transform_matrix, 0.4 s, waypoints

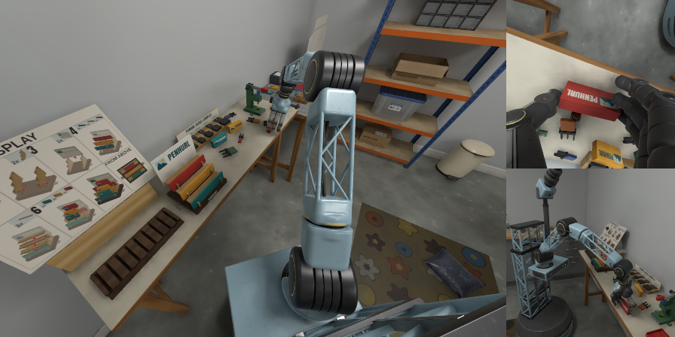R 866 -189 906, 11 14 -98, -88 48 -2, 82, tips 0 -58 176, 30 47 178, 0 46 178, -30 56 178. Base. Camera 16 182 1508, 65 -18 -74, -27 -96 0
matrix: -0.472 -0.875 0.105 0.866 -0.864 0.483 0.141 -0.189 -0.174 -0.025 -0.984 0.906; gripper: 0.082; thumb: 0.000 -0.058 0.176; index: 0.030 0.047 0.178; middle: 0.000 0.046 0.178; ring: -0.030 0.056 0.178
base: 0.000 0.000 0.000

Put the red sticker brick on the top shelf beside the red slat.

matrix: -0.472 -0.875 0.106 0.866 -0.864 0.483 0.140 -0.188 -0.174 -0.025 -0.984 0.932; index: 0.030 0.048 0.178; middle: 0.000 0.048 0.178; ring: -0.030 0.050 0.178
base: 0.000 0.000 0.001
